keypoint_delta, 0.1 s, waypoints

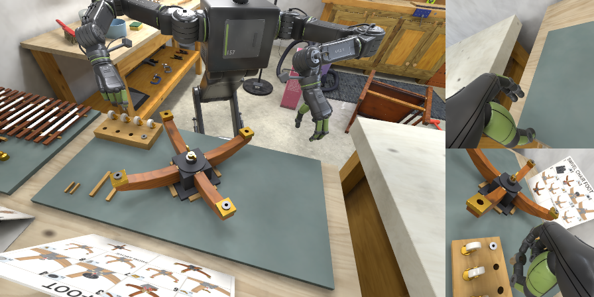R -327 452 632, 0 100 0, 58 0 -82, 7, tips 17 32 107, 18 63 108, 6 44 64, -10 41 57, -22 41 52. L 311 442 529, 0 100 0, -51 0 86, 56, tips 15 -12 125, 24 -82 125, 7 -83 125, -10 -40 66, -21 -39 59. Base. Camera 1385, 5 72 69, 100 -7 0

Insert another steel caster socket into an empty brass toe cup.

R540490500502500492498500508t505530478i507470477m500500500r500501499l500500500 L500500499497501505502501497t500500500i500499500m500500500r500499499l500500499 B500500500
